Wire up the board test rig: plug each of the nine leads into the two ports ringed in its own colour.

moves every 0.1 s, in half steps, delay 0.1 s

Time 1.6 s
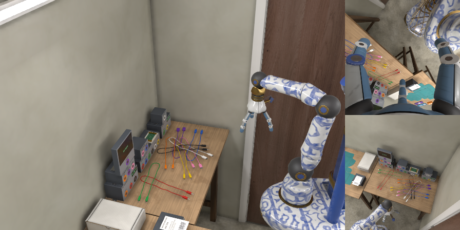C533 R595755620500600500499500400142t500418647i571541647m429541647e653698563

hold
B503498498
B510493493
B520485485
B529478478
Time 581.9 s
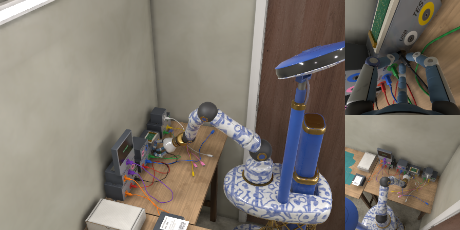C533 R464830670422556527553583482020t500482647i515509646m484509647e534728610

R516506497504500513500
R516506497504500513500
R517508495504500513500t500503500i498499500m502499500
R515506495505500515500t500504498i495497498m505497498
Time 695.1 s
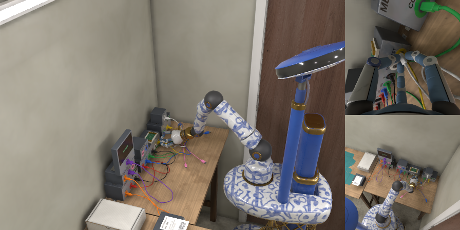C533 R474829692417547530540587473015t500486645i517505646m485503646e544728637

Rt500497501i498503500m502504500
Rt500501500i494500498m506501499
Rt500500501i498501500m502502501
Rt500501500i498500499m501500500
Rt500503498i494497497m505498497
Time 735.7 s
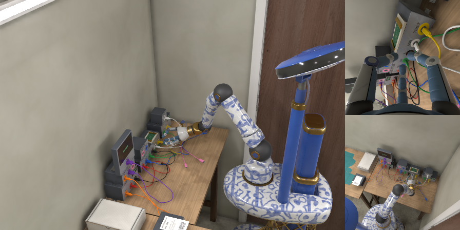C533 R480813676408538504535588469026t500480646i518511646m481511647e556719639

R528486489511442482500
R526492490514440483500
R527496487514438485500
R527500485515440487500
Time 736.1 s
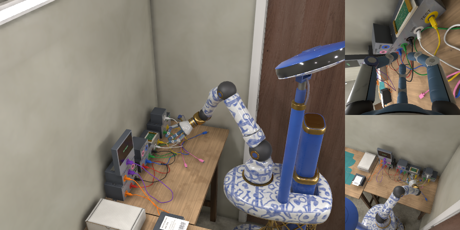C533 R486810673417550474553584493026t500480647i518511646m482510647e560718641

R524500484515440489500
R524500482514440491500
R526500481515440493500e475524508
R527500479513440496500
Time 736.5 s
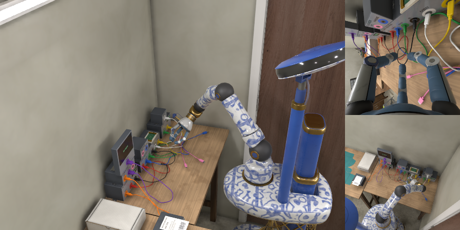C533 R492810669439560449556579526026t500480647i518511646m482510647e557721644

R528500474514438498500
R527500473513438500500
R529500472513438502500
R529502472511440503500
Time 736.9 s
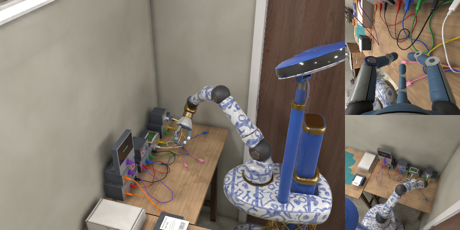C533 R499811663466567434540573555026t500480647i518511646m482510647e553725644

R530502469512440505500
R528504468510440505500
R526508469510446505500
R523516472508456504500
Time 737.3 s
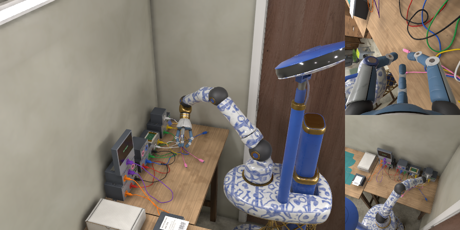C533 R506811657494573432510569572026t500480647i518511646m482510647e550726642

R517526476505470503500
R512532477503480501500
R508530485
R504522492
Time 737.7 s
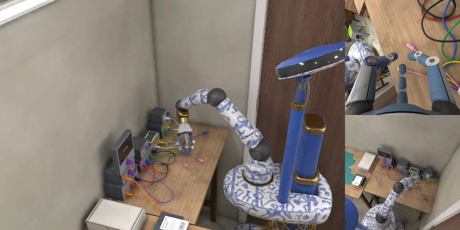C533 R510816652508575435490566575026t500480647i518511646m482510647e548726639

R501512497
hold
hold
hold
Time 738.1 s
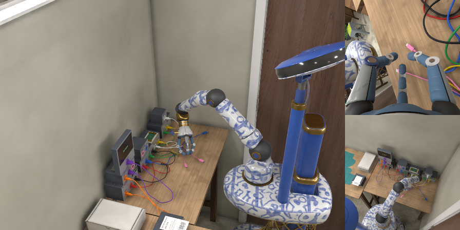C533 R510820651509575435490566575026t500480647i518511646m482510647e547727639

R497514490500498500500t500501500i499499500m501499499
R492528482500496500500
R488536476500496500500m501500500
R489534478500496500500
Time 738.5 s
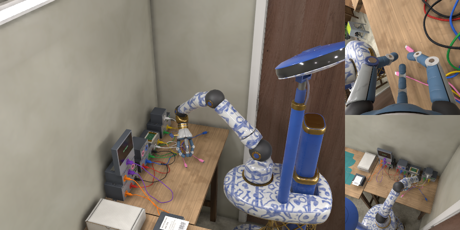C533 R509823648510575435488566574024t500480647i517510646m482510646e546728639

R491534478500496500500
R489534478500496500500
R493528483
R499524490
